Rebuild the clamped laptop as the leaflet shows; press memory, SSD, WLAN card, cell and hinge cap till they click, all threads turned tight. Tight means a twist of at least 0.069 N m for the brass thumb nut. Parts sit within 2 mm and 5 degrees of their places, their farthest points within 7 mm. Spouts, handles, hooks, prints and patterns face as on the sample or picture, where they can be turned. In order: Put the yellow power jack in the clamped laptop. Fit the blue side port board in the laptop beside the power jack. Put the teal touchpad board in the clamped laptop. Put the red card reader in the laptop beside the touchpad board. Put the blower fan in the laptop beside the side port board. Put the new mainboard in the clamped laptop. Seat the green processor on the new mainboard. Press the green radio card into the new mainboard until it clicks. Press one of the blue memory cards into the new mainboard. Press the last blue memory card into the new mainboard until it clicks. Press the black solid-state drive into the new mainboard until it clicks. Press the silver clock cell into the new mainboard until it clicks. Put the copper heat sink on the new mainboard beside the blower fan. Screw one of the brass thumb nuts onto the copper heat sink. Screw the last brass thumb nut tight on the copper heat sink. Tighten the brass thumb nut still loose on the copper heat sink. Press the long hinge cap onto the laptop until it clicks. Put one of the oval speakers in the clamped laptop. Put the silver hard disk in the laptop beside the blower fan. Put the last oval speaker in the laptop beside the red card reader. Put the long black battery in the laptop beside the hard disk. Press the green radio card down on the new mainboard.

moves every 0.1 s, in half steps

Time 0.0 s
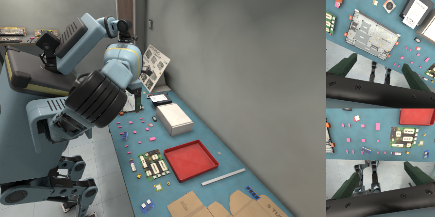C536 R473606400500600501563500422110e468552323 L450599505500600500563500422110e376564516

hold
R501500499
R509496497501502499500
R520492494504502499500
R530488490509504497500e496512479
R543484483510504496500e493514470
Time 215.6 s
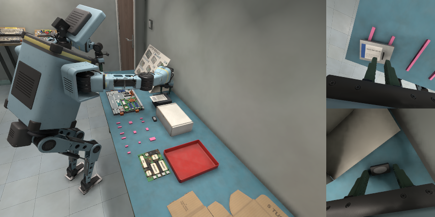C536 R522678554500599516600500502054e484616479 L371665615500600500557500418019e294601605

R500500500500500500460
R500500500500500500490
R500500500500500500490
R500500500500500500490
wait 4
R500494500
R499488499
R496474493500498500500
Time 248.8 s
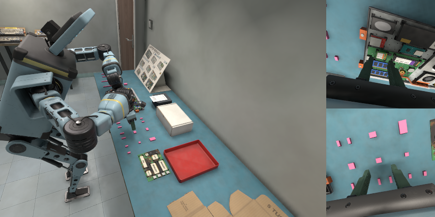C536 R470664428515598508542501409051e439607350 L449669488528595514457500590034e404599550

hold
L501508501
L504516501
L507524504501500499500
L508524503
L504520501
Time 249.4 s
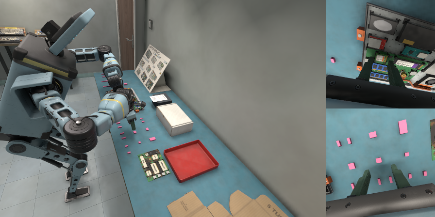C536 R470664428515598508542501409051e439607350 L451673489528595514457500590034e405602550

L501512501
hold
L501502501
L501502501500500500466
hold
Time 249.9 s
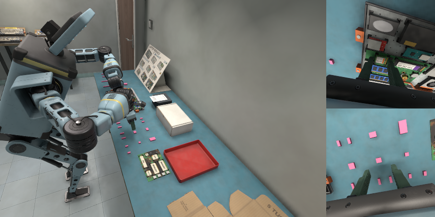C536 R470664428515598508542501409051e439607350 L451674489529595514457500590030e405603550

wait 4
L501500501
L501496501
hold
hold
L501498501
L501500501500500500510
L501500501500500500506
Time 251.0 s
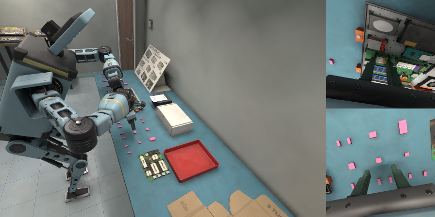C536 R470663428515598508542501409051e439607350 L451674489528595514457499590033e405603550

hold
hold
hold
L499496499
L500488497
L501472499
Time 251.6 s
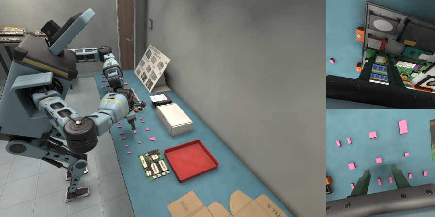C536 R470664428515598508542501409051e439607350 L451673489528595514457500590033e405602550

L501454501
L500430500
Re501500501 L500410500500500500537e491446503
L500404500
L500414500
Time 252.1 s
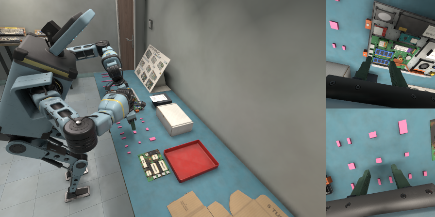C536 R470664428515598508542501409051e439607350 L451654489529595514457500590050e403592551

L500434500
L500458500
L500480500
hold
hold
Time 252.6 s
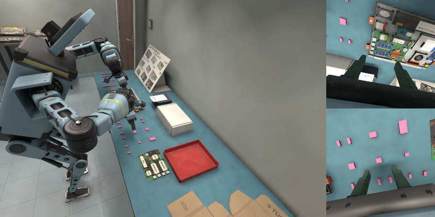C536 R470664428515598508542501409051e439607350 L451644489529595514457500590070e401587551

hold
hold
hold
hold
hold
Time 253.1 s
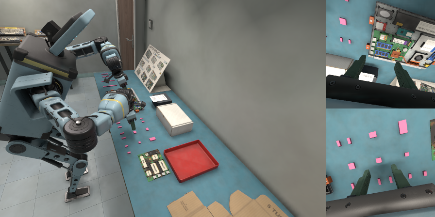C536 R470664428515598508542501409051e439607350 L451644489529595514457500590070e401587551

hold
hold
hold
hold
hold
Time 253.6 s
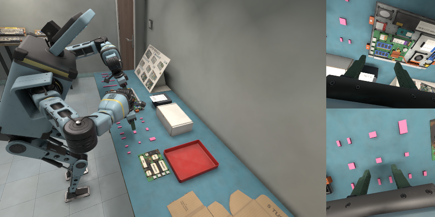C536 R470664428515598508542501409051e439607350 L451644489529595514457500590070e401587551

done
